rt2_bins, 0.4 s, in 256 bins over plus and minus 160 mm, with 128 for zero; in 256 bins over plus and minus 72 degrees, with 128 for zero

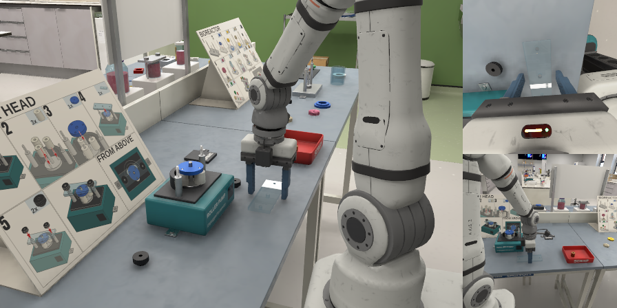R 294 -217 18, -1 0 -100, -100 6 1, 65. Camera 103 647 484, 28 -88 -39, -95 -30 -1

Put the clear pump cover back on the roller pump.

0 128 128 125 128 128 128 197
